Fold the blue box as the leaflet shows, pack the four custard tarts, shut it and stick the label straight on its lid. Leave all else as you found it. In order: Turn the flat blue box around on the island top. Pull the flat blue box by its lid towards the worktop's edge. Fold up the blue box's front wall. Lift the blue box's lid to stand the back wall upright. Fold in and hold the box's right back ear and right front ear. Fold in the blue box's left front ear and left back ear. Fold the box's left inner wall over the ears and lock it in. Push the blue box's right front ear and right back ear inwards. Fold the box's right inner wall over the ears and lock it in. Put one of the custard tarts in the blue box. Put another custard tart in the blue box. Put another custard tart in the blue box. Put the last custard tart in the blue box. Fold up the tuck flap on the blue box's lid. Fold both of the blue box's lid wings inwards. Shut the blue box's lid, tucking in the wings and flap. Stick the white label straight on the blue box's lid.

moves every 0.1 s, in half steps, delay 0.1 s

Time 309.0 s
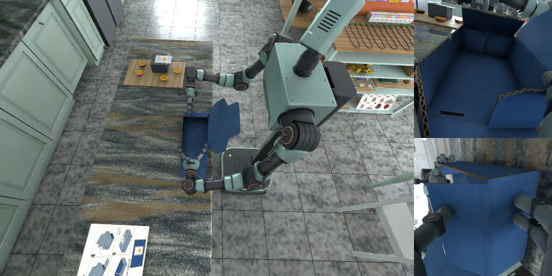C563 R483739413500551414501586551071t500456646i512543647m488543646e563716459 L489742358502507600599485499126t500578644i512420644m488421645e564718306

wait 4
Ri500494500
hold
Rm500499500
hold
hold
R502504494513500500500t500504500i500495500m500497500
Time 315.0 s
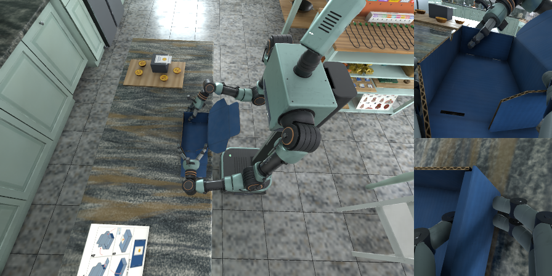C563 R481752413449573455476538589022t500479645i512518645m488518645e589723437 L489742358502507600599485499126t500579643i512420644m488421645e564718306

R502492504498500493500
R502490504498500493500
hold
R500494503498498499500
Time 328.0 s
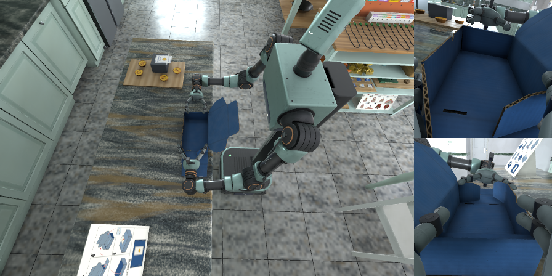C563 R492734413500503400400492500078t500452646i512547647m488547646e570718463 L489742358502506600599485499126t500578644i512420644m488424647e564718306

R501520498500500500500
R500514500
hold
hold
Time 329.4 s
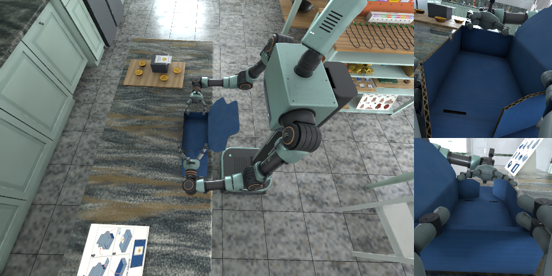C563 R492737413500503400400490500078t500452646i512547647m488547647e569718462 L489741358502507600599487499126t500577644i512420644m488423646e564718306

L500450503496502505500m500499500
L512440505489502498500m500499500
L523454507479504490500t500499500i500502500m500500501
L533472510472506486500t500498501i500504502m500502501
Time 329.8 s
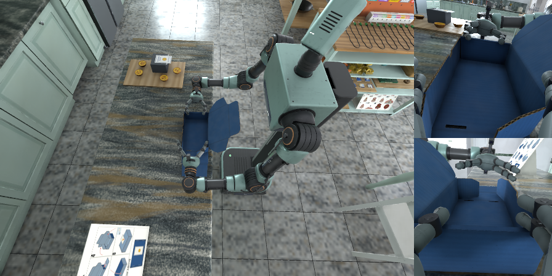C563 R492737413500503400400490500078t500452645i512547647m488547647e569718462 L490732358503512599599490499126t500578644i512420644m488423646e567718304

L536482513469506484500t500498501i500504502m500502500
Rt500500501m500499500 L538486511468506485500t500498501i500503502m500502500
L546496511471506488500i500503501
L553504509476504495500
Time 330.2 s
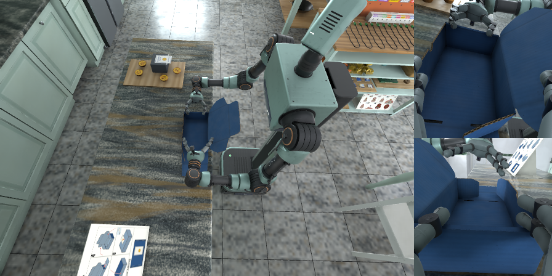C563 R492737413500503400400490500078t500452645i512547647m488547647e569718462 L498727360509533594598479498126t500576645i512424646m488426647e571719303

L554512505485502508500
L553520503493502520500
L544528501496502529500
L534530500497502534500
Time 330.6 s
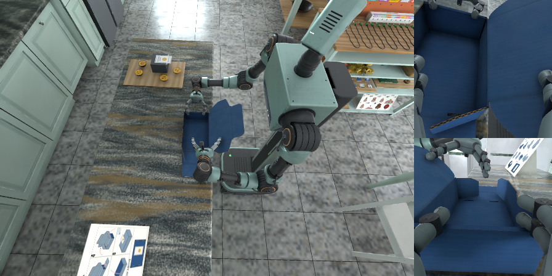C563 R492737413500503400400490500078t500452646i512547647m488547647e569718462 L509730361508545589599483499126t500575645i512426647m488426647e582720303

L521530500496500536500
L516530500497500537500
L509528502497500537500
L504528501496500539500
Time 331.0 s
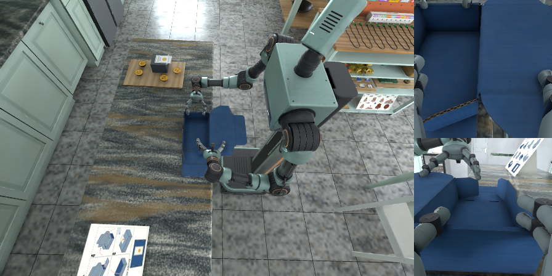C563 R492737413500503400400490500078t500452646i512547647m488547647e569718462 L515736361496548588600509499126t500575645i512426647m488426647e595720301

L499526502496500539500
L494524500497498537500
Rm500498500 L492522501497498537500
L492520501497498534500t500501500
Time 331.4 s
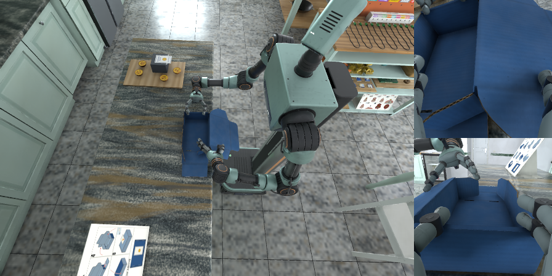C563 R492737413500503400400490499078t500452646i512547647m488548647e569718462 L515741361483547587593536499126t500575645i512426647m488426647e603719301

L494506500499500507500
L500490500501500480500
Rt500499499 L498480499502500467500
Rm500497499 L496478499503502466500
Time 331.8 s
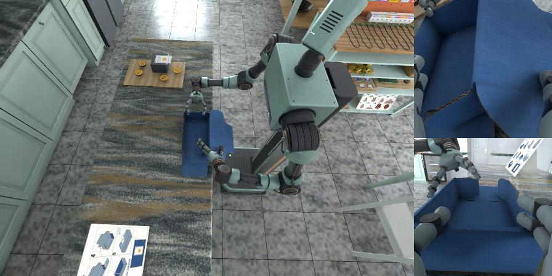C563 R492737413500503400400490499078t500453646i512547647m488548647e568718462 L515743361479546586590543499126t500577645i512426647m488426647e605718301

L488476495504502464500t500498501
Rm500497500 L481474491504500464500
L474470488503500463500t500498501
Rt500499500 L469472487503502466500
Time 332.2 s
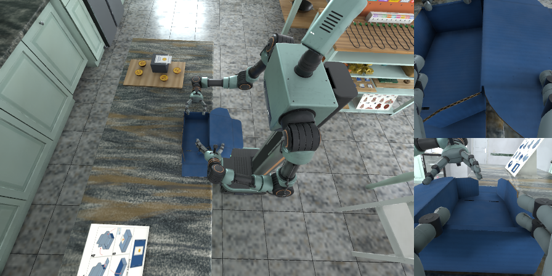C563 R492737412500503400400490500077t500452645i512547647m488547646e569718462 L513737360492548588598518499126t500576645i512426647m488426647e596719299

L465470486503502466500
R503522503t500498501 L466472487503500469500
L477482490501500480500
L491492498501500493500
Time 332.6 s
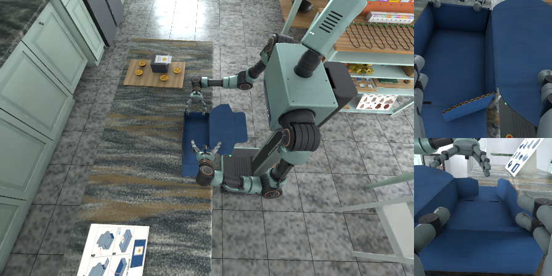C563 R492737412500503400400490500078t500452645i512547647m488547646e569718462 L507731357505546589600492499126t500575646i512426647m488426647e582719298

L499498502
Rm500499501
hold
hold
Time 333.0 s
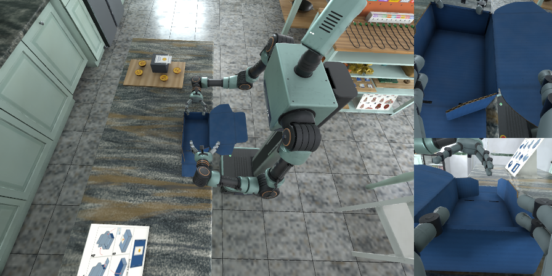C563 R492737412500503400400490500078t500452646i512547647m488547647e569718461 L506730356506545589599489499126t500575646i512426647m488426647e580719298

Rt500499500 L502500501
hold
hold
Rt500500499
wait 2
Lt500502499i500498499m500499499
Rt500499500m500497500 L499498502t500509495i500491496m500491496
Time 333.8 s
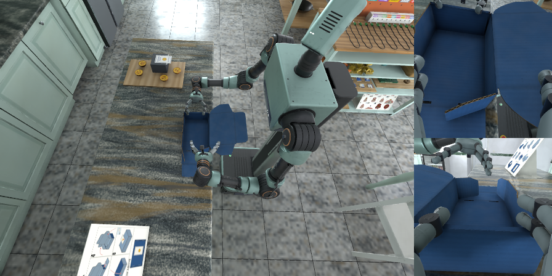C563 R492737412500503400400490500078t500452645i512547647m488547647e569718461 L506730356506545589599489499126t500575646i512426647m488426647e580719298

Lt500519487i500481489m500481489
Lt500523482i500476484m500476484
Lt500519484i500479485m500480485
hold
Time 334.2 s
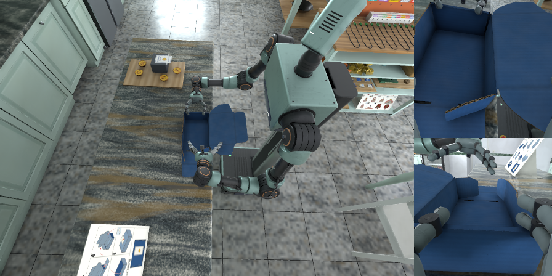C563 R492737412500503400400490500078t500452645i512547647m488547647e569718462 L506730356506545589599489499126t500591636i512410638m488410638e580719298

Rm500498499
hold
Rt500499501
Rm500498500 L485504487504500498500t500495505i500506504m500506504
